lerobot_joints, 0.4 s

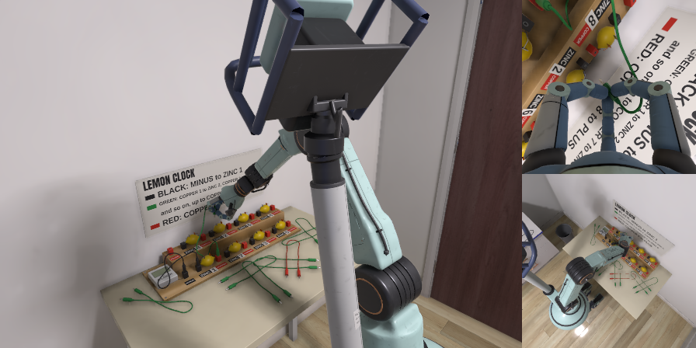R joints 7 16 103 76 27 -90, 620 33 181, 66 35 -66, 64 19 74, 7, tips 0 -10 130, 12 5 132, -11 4 132. Torso joints 195. Base. Camera -300 563 697, 72 -60 -34, -65 -76 -4
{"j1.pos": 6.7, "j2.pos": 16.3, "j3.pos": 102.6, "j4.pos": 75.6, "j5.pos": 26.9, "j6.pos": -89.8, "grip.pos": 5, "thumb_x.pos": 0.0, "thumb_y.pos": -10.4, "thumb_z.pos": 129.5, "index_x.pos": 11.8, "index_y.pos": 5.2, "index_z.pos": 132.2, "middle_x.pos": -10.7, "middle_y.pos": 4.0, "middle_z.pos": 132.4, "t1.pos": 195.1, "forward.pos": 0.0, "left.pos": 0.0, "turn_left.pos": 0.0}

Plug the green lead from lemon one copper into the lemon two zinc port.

{"j1.pos": 4.9, "j2.pos": 24.3, "j3.pos": 99.1, "j4.pos": 87.1, "j5.pos": 21.8, "j6.pos": -107.1, "grip.pos": 0, "thumb_x.pos": 0.0, "thumb_y.pos": -11.4, "thumb_z.pos": 131.6, "index_x.pos": -3.2, "index_y.pos": 2.2, "index_z.pos": 121.2, "middle_x.pos": 5.3, "middle_y.pos": 3.0, "middle_z.pos": 120.4, "t1.pos": 195.1, "forward.pos": 0.0, "left.pos": 0.0, "turn_left.pos": 0.0}
